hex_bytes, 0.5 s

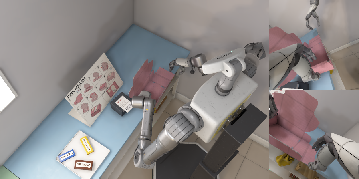R 305 1636 1163, -16 99 -1, -86 -14 50, 50, tips 13 18 134, 25 84 135, 7 83 135, -11 84 131. L 90 1663 922, 3 100 6, -35 6 -93, 49, tips 13 -18 134, 25 -83 136, 6 -83 136, -12 -84 131. Base. Camera 2527, 1 85 53, 100 -1 0

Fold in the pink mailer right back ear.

80080080080080080085780080080080080080080080080080080080081853B7857657DE412868800800800800800800800800800800800800800800800
